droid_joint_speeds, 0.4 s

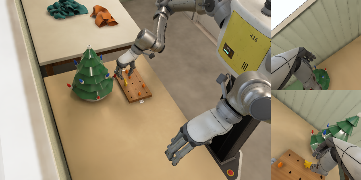R joints 6 64 -39 134 16 -68 64, 481 -324 101, 0 0 -100, 100 0 0, 26, tips 15 30 134, 26 72 136, 7 71 136, -11 43 71. L joints 77 86 -52 112 -98 77 -133, 563 300 441, 0 0 -100, -100 0 0, 104, tips 9 10 133, 25 -112 135, 6 -113 135, -11 -113 131. Torso joints 801. Base. Camera 875 543 1059, -31 -59 -75, -91 41 6

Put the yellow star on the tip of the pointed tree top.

[-0.01, -0.04, -0.02, -0.04, -0.04, 0.00, 0.01, 0.83, 0.003, 0.011, 0.000, 0.002, -0.015, 0.002, 0.000, -0.013, 0.000, 0.000, 0.000, 0.000, 0.00, 0.00, 0.00, 0.00, 0.00, 0.00, 0.00, 0.00, 0.000, 0.000, 0.000, 0.000, 0.000, 0.000, 0.000, 0.000, 0.000, 0.000, 0.000, 0.000, 0.000, 0.000, 0.000, 0.000]
